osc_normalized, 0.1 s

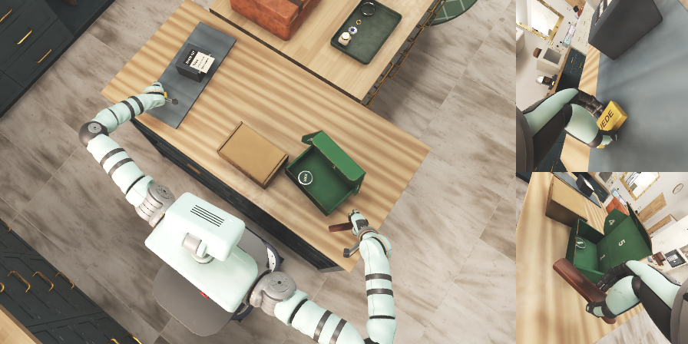R 401 -320 149, 1 0 -100, 73 68 1, 29, tips 12 18 105, 18 58 105, 3 60 105. L 412 631 25, -15 14 -98, -70 -72 0, 31, tips 13 -18 104, 18 -61 105, 4 -61 105. Base. Camera 95 -203 1444, 20 20 -96, 59 -80 -4

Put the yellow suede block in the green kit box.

[0.000, 0.000, 0.000, 0.000, 0.000, 0.000, 0.64, 0.000, 0.000, 0.000, 0.000, 0.000, 0.000, 0.000, 0.000, 0.000, 0.000, 0.001, 0.039, 0.000, 0.000, 0.000, 0.61, 0.000, 0.000, 0.000, 0.000, 0.000, 0.000, 0.000, 0.000, 0.000, 0.000, 0.000, 0.000]
